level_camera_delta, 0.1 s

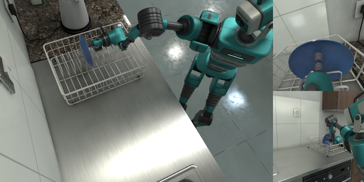R -199 768 683, -89 6 -46, -46 -1 89, 0. Camera 906, 6 86 51, 100 -7 0

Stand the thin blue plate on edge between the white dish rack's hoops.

R501501500499500500540
